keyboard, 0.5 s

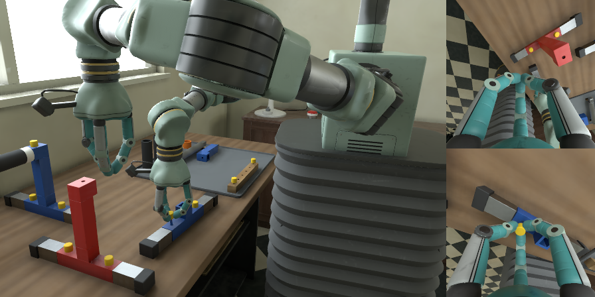R -121 416 728, -2 100 1, 45 0 90, 10, tips 0 -14 145, 12 5 144, -10 6 143. L -196 218 546, 0 100 0, -92 0 40, 0, tips 0 8 147, 7 -3 147, -6 -4 147. Base. Camera 1280, 1 32 95, 100 -2 0

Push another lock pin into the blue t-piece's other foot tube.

R> f2 z17 thumb 0 0 1 index 2 1 4 middle -2 1 5 L> middle -1 0 0
